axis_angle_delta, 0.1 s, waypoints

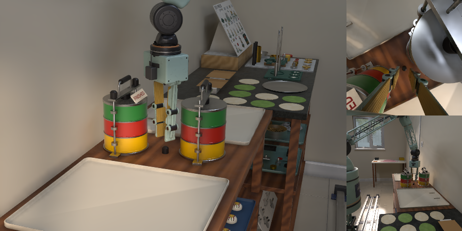R 716 371 73, 0 0 -100, -82 57 0, 36. Camera 265 1656 573, 30 -90 -31, -95 -32 2

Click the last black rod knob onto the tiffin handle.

position: -0.1 -0.1 -2.4
